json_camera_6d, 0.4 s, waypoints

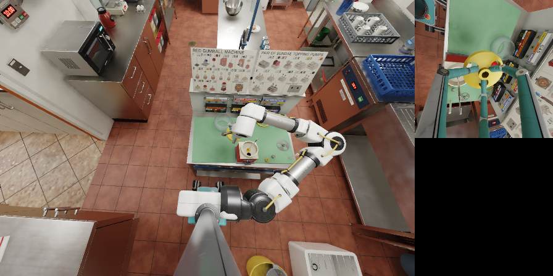R 173 -33 864, 7 4 100, 27 -96 2, 28, tips 0 -20 199, 17 10 199, -18 10 199. Base. Camera 2027, 0 -40 -92
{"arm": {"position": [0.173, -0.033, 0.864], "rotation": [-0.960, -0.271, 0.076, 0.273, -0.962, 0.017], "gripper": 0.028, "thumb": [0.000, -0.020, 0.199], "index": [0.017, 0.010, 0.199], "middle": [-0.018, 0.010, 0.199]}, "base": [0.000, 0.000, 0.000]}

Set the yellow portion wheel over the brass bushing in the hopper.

{"arm": {"position": [0.306, -0.018, 0.777], "rotation": [-1.000, 0.005, 0.004, -0.004, -0.994, 0.114], "gripper": 0.013, "thumb": [0.000, -0.008, 0.195], "index": [0.001, 0.002, 0.193], "middle": [-0.002, 0.001, 0.193]}, "base": [0.000, 0.000, 0.000]}
